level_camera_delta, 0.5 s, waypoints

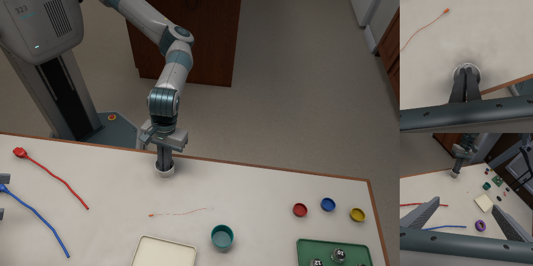R -446 599 300, 85 48 22, 43 -38 -82, 128. L -108 790 490, -7 98 -16, -93 0 36, 4. Camera 812, 0 78 63, 100 0 0

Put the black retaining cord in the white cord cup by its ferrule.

R500500501500500500500 L500501500500500500515
